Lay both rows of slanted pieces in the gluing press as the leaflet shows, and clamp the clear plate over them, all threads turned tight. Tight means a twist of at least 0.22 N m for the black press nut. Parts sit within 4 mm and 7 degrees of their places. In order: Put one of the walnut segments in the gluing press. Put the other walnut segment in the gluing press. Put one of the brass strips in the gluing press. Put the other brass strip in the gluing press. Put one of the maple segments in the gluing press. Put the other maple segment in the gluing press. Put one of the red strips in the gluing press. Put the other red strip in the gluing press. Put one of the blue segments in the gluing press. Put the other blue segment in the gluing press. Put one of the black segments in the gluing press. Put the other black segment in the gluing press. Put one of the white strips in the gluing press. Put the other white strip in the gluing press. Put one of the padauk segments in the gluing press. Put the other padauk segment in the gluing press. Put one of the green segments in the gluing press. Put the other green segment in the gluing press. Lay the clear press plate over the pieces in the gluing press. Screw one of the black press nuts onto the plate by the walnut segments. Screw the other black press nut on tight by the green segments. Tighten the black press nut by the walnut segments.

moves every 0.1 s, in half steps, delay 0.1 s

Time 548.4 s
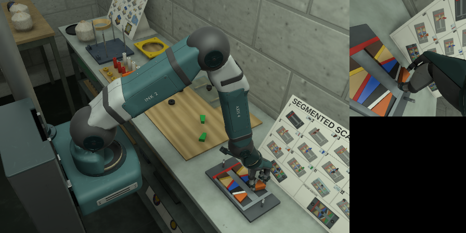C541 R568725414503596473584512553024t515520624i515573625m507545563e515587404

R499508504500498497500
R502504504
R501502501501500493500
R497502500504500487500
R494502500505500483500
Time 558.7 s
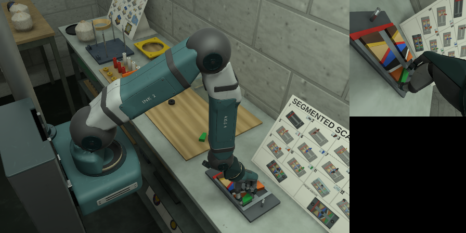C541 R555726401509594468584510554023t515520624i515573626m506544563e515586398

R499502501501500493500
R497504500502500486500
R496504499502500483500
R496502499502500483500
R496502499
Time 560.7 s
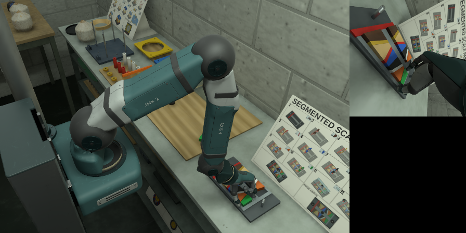C541 R555727401522593469584499554033t515514624i515580626m506544570e517590398

R497468503
R492442509500498500500
R467440540500488500500
R443452573500478500500
R430472599500472503500
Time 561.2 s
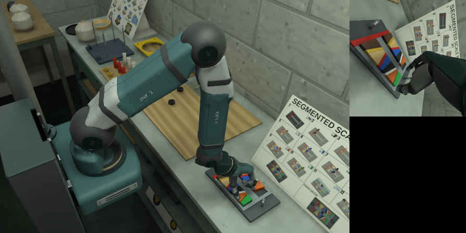C541 R552718405523593470582498557033t515514624i515580626m506543574e511580400

R428490613500466503500
R433500620501464501500
R439502628503464503500
R445502633502464504500
R451500636502464504500
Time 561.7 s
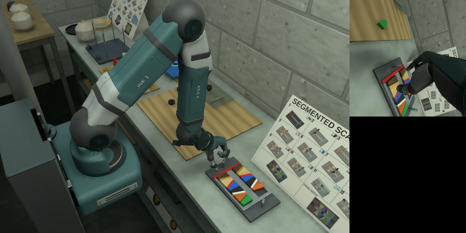C541 R535714434530593478561499579033t515514624i515580626m506543574e501576418

R460500638502466504500
R467504639501468501500
R476516634501472501500
R481528620501478501500
R486546584501486501500
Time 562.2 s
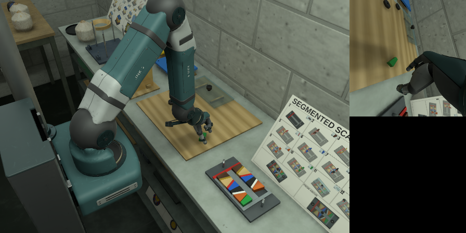C541 R526715469533594488535500594033t515514624i515580626m506543574e491578436

R491554546501494501500
R495538520501498501500
hold
hold
hold
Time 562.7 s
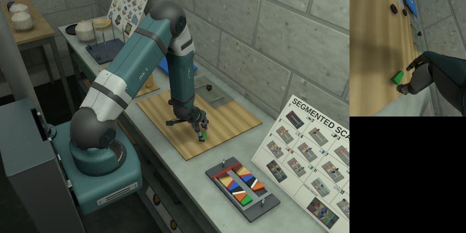C541 R525725481532594490529500596033t515514624i515580626m506543574e492587444

hold
hold
hold
R501510501
R501520501
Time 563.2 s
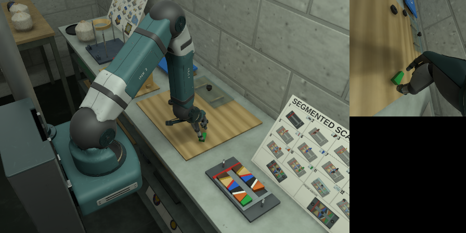C541 R524725481532594490529500596033t515514624i515580626m506543574e492587444

R501524501
R501520501
R500512500
hold
hold
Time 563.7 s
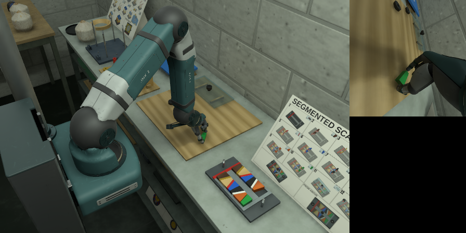C541 R525730481532594490529500596033t515514624i515580626m506543574e493592446

Rt500505500i500494499
hold
Rt500505500i500494500
Rt500504500i500496500
Rt500504500
Rt500501500
Rt500504499i501494499m500500499
Rt500507499i501492499m500500497
hold
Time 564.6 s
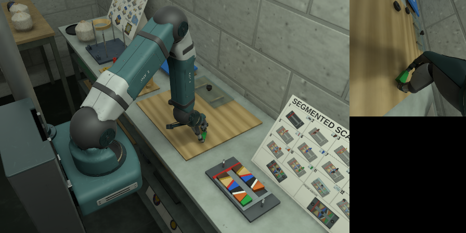C541 R525730481532594490529500596024t515519624i515573625m506543574e493592446

Rt500508499i500492499m500500497
Ri501492499m500500497
Rt501508499m500500497
Rm500500497
hold
R500496500m500500497
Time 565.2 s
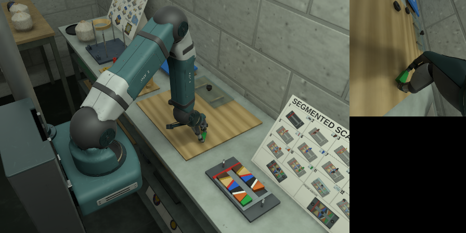C541 R525730481532594490529500596023t515519624i515572626m506544568e493592446

R499472499
R501446493
R508430470499506501500m500501498
R518430441497514503500
R530452412497522503500
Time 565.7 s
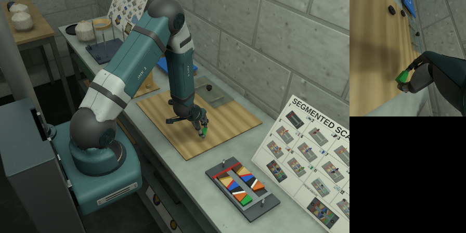C541 R525720479532594490530500595023t516519624i516572626m506544565e490583441

R541478391496528504500
R550494384495532506500
R559500383496534504500
R566500384496534504500
R573500388496534504500
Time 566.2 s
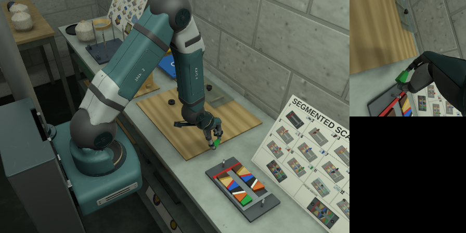C541 R536713452524595480553504585024t516519624i516572626m506545564e495575425

R580500392497534506500
R585500393497534506500
R589502397497530506500
R592506403497528506500
R587520414499524504500
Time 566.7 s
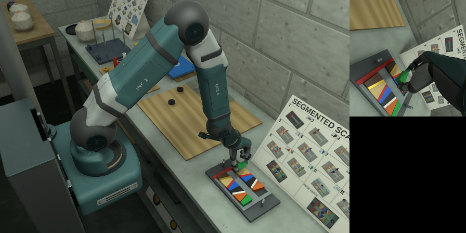C541 R556713424511596473576509564024t516519624i516572626m506545564e504575409

R575538431499518501500
R547554456499510501500
R520556480
R504538493
hold
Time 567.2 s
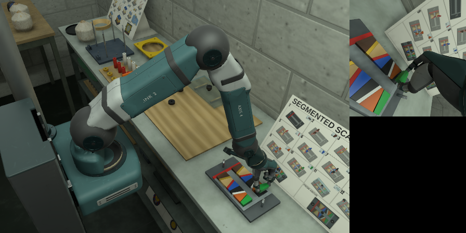C541 R571723410504596471584513553024t516519624i516572626m506545564e515587402

hold
R501500499
hold
hold
hold
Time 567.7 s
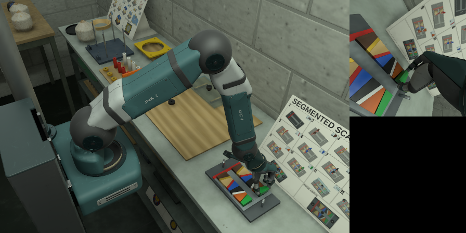C541 R571725410505596471584512553024t516519624i516572626m506545564e516588401

R497502503501502499500
R497504506503504497500
R497506506503502497500
R499508501
R501506501
R504502501
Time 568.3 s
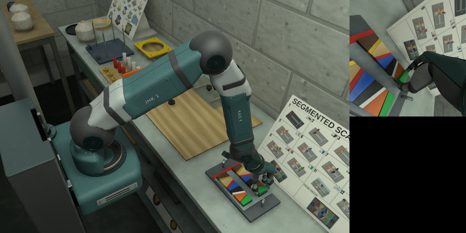C541 R570727410506596472585510552024t516519624i516572626m506545564e517589402

R501502501501500493500
R497502500502500486500
R496502499502500483500
R496502499503500484500
R496502499501500490500
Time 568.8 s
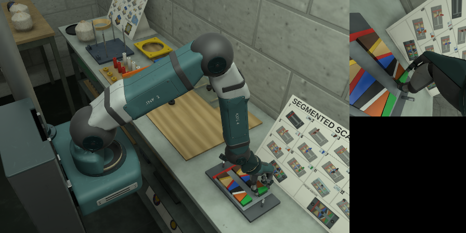C541 R571727411514595474585502552024t516519624i516571626m506545564e517590402

hold
R500500500t502509499m500501499
R500500500500500500500
Rt501507499i500495499m500500499
Rt500502500i500498500m500499500
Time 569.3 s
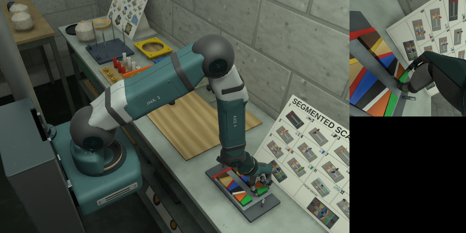C541 R570727410518595474585498552024t516519625i516571626m506545563e518591402

Rt499499500i500501500m500499501
Rt499496500i500503500
Rt500495500i501505500
Rt500490500i500510500m500499505
Rt500493500i500508500m500500506
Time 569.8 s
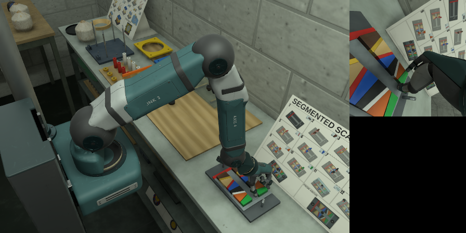C541 R570727410518595474585498552029t515516625i515575626m506544564e518591402

Rm500500506
Rt500501500m500500506
hold
Rm500500503
Rm500500502
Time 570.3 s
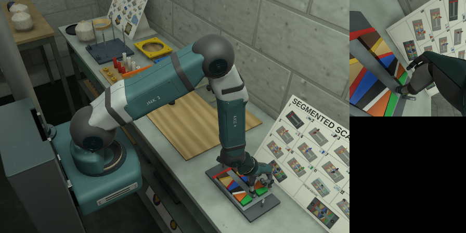C541 R570727410518595474585498552038t516510625i516583626m506544573e518591402

R500494500
R500470500503504500500
R499444499507510504500
R494440495520528510500
R488450489533546514500
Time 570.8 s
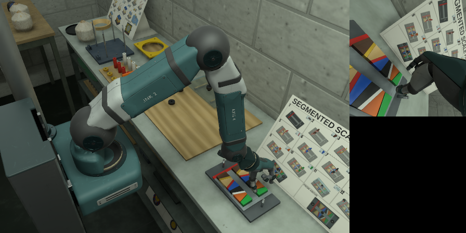C541 R570719410515596478588497547037t516511625i516583626m506543574e514586401

R475470483535552515500
R466486481531548514500
R475496486519530509500
hold
hold
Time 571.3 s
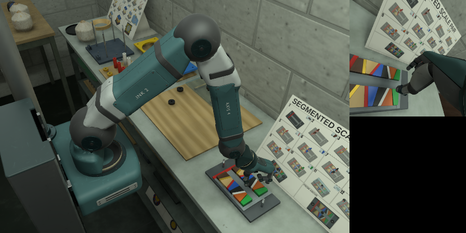C541 R563714408500600500599500511037t516511625i516583626m506544574e508578398

hold
Ri500501500
Rt499495501i501507501m499501512
Rt499486501i504513501m498514535
Rt500480499i506519499m499537547
Rt500482497i506514498m501558537
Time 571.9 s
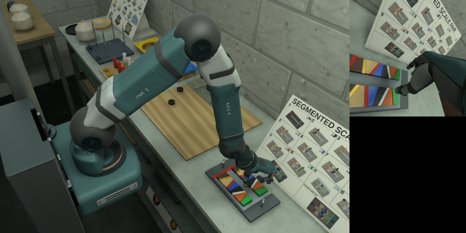C541 R563714408500600500599500511046t515506626i517590627m506544588e509578397

Ri505510497m502545517
Rm501527502
Ri501503499m500513499
hold
hold
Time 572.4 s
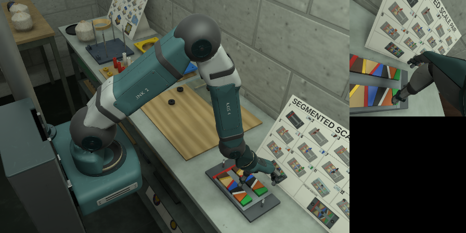C541 R563714408500600500599500511096t515488623i524606624m506602625e509578397

hold
hold
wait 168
R494496527501494499500t500504501i500497501m500496500
R489492560503490500500t500517502i500483502m500487501
R484494590504484501500m500486500
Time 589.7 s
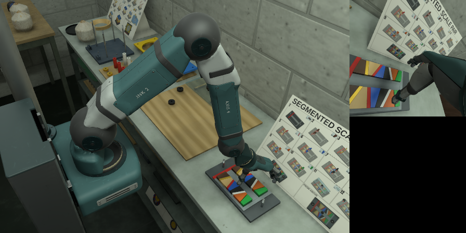C541 R563713412501600501599499514096t515490623i523605624m506605625e508577399

R482498610506482500500t500514500m500487500
R480500622508480500500t500510499i500491499m500488500
R478500630508482500500t500511499i500491499m500488500
R476500632510482501500t500514500i500490499m500488500
R475500633510484504500t500512500i500488500m500488500
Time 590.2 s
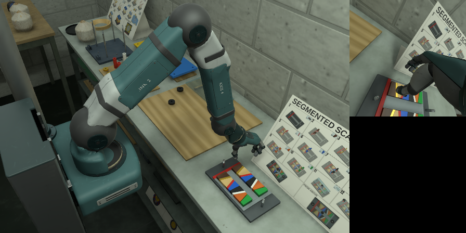C541 R558713442500600507595498530057t515511624i523583625m506583625e505578413

R476498634510486504500t501503500i500498500m500499500
R476500634511488502500t501515497i500492499m500494498
R476500634513488504500t500502500i500496500m501496500
R475500633512490505500t501511498i500493499m500492498
R476500632512492505500t500495501i500499501m500498501
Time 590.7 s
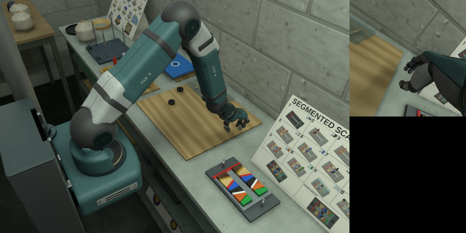C541 R552713477495599515591498542032t515525623i523572625m506573624e500582429

R476500632512492505500t501508499i500496500m500497500
R476500632512494505500t499494502i500502501m500502502
R476500632512494505500m500501501
R476500632512494505500
R478500630510494507500t500497500
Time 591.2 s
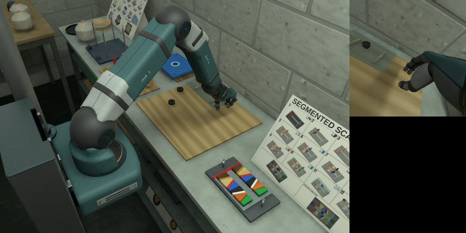C541 R546713512488596524588499548034t515523625i523572625m506572625e495591444

R478500630509494505500
R477500627509494505500
R479502623509496505500
R481506612507496504500
R486516584504496504500
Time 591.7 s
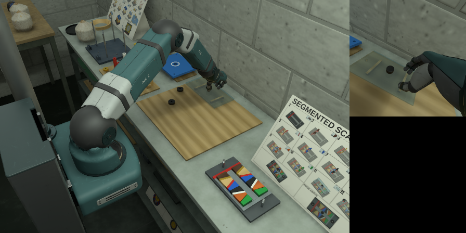C541 R540713547482594530585500552036t515521624i523572626m506572625e490606457

R492524557
R497518530
hold
hold
R501500499501500499500
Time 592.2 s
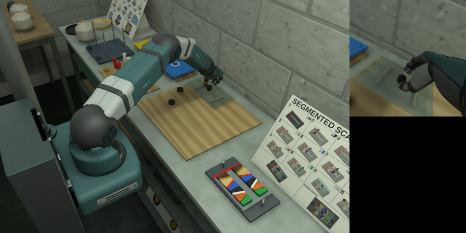C541 R538717557480593530584501554036t515521624i523572626m506572625e489618462

hold
hold
hold
R496508502
R495518506
R496522504500500500500
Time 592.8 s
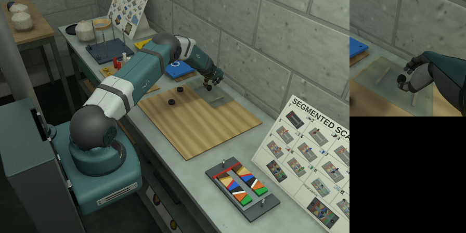C541 R538718557480593531584500554036t515521624i523572626m506572625e489619462

R499520501
R500514500
R500508500
hold
hold
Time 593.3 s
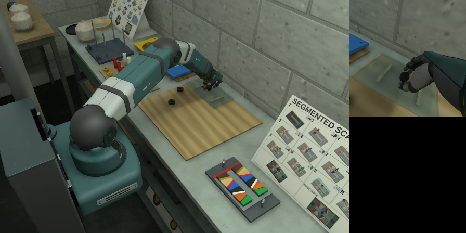C541 R537722558480593531584500554036t515521624i523572626m506572625e489623462

hold
Rt500511500i500488500m500489500
Rt501510498i500495499m500495498
Rt500504500i500496500m500496500
Rt500501499i500497499m500498499
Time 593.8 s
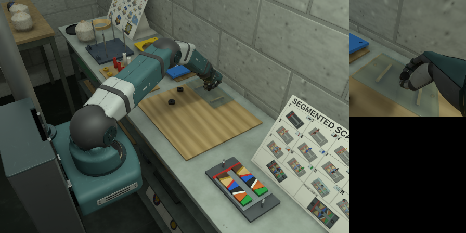C541 R537723558480593531584500554023t515528624i524566625m506566625e489623463

Rt501516495i499489497m500490497
Rt503531488i498482494m499483493
Rt505538483i497480493m499481492
hold
Ri497481493
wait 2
Rt504534484m500483492
Rt504532486i497482494m500484493
Rt504531487i497483494m499485493
Rt504530487
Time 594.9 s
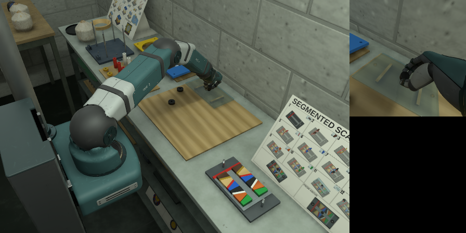C541 R537723558480593531584500554018t515530624i524564625m506564625e489623462

R500496500t503529488i497484494m499486494
R503494497496494496500t504528489
R505494494485482489500t504527489i498485494m500487494
R507494493481474485500
R505494491481470483500
R502496491482470481500
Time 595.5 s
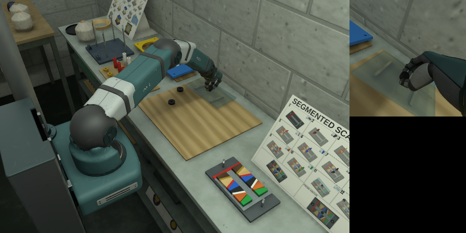C541 R538722556484597518576500565019t516530624i524564625m506564625e489623462

R501496493483470483500t502530487i497483494m499486493
R498498493483470483500
R498498493485468481500t502531486i497482494m499485493
R498496493488468481500
R495498493489468479500
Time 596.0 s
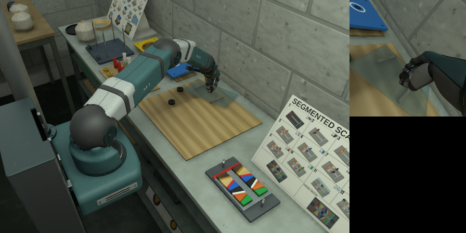C541 R539722554499600501554500584018t516530624i525564625m506563625e489623463

R494498495489468479500
R491500495489468479500
R493498496490468478500t502529488m500487494
R493500493492468476500
R491502492493468475500
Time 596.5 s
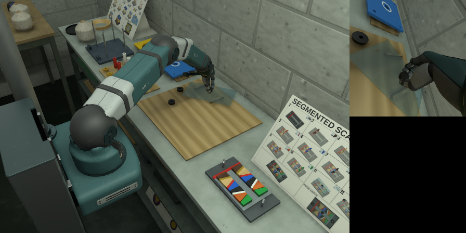C541 R537722553519598495526500597018t517531624i525564625m506562625e487621463

R490502491494468473500t501528489i496484495m499489495
R493502493496474478500t499527489
R498506496
Rt498526490i498484495m500491495
hold
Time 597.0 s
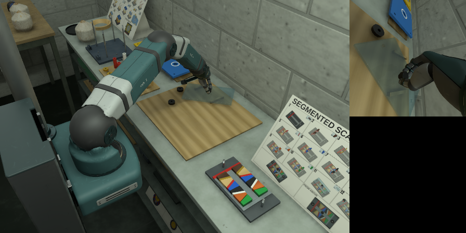C541 R536722552536593498506499600018t518530624i523565625m505562625e485617463

Rt498527490
Rm500490495
hold
hold
Rt497526490m500491495
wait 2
R501502496500494494500
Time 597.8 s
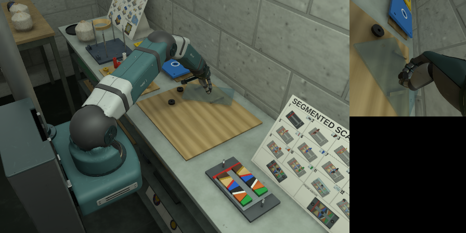C541 R536722552536593498506500600018t518530624i524565625m505562625e485617463

R501500496499488489500
R501500496498488487500
R501502496499488489500
R500504497500492492500t496525490
R501506499
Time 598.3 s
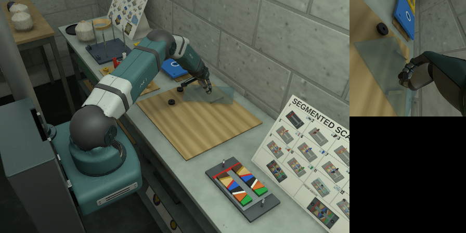C541 R536722552543590501498500600018t517530624i524565625m505562625e485616463

hold
hold
R503504497t497526490m501489495
hold
hold
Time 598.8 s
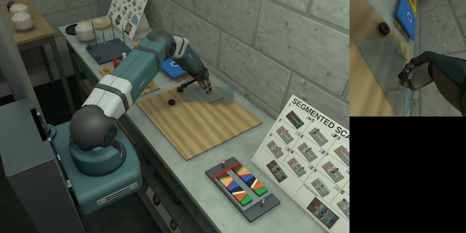C541 R536722552544590502497499600018t516530624i525565625m505562625e485616463

hold
hold
R500498500500500500500
hold
hold
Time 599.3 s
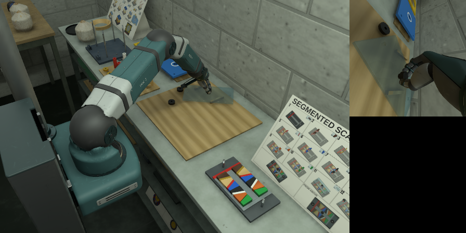C541 R535722552544590502497499600018t516530624i525564625m506563626e485616463

hold
R500498500
hold
hold
hold
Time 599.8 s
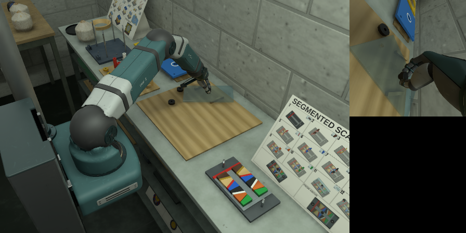C541 R535722553544590502497499600018t515530624i525564625m507563626e484616464

hold
R500498500500500500500
hold
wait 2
R503500497t499524491i497487496m500491495
Rt499511497i498494498m500496498
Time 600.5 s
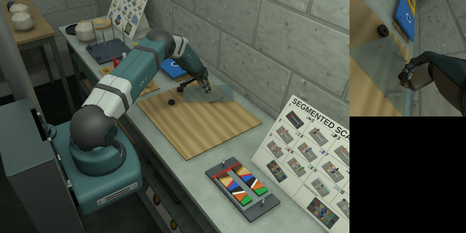C541 R535722553544590502497499600018t515530624i525564625m507563625e484616464

Rt500499500i500501500m500501500
Rt500498500i500503500m500503500
Rt500496500i501504500m500504500
Rt500493500i500507500m500508500
Rt500494500i499507500m500507500
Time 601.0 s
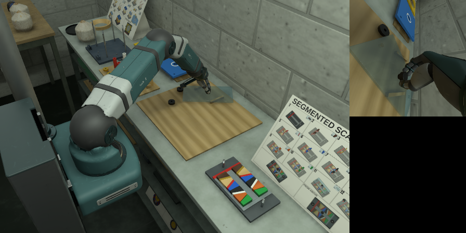C541 R535722553544590502497499600024t515527624i525567625m507566626e484616464

Rt500497500i499503500m500504500
hold
hold
hold
R506502500499510510500
R510506498499526526500
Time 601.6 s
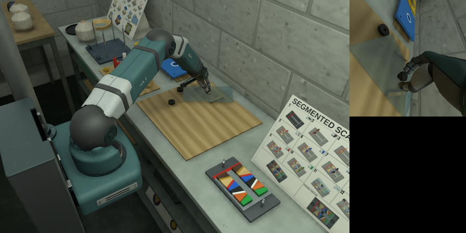C541 R535722553543590502498499600035t515522624i524572625m507572626e484616464

R511504499500534533500
R507500501505536531500
R504498501507538528500
R506498500507538528500
R507498498509538526500
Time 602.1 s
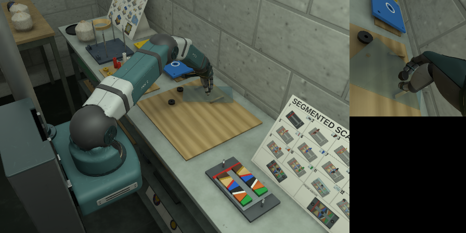C541 R536723552516599495530500595035t515522624i524572625m507572626e487620463

R505500497511538523500
R503500497509526516500
hold
hold
R496500502498492496500
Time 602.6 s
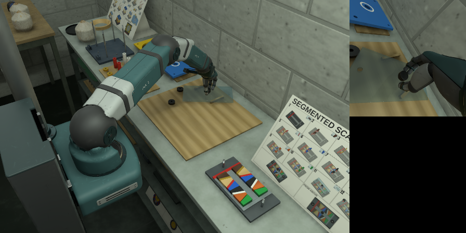C541 R536722552500600500551500586035t515522624i524572625m507572626e488620463

R493500502497486492500
R490500502495484490500
R492500503495484490500
R496500502497490495500
R500500500499496499500
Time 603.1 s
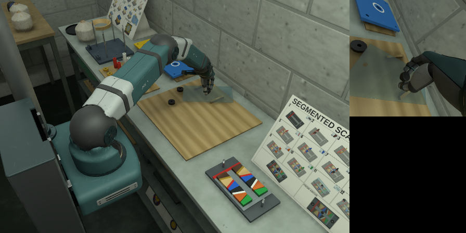C541 R535723553508600497540500592035t515522624i524572625m507572626e487620463

R500498500
hold
R500500500500500500500
hold
Rt501506500i500489500m500489499
hold
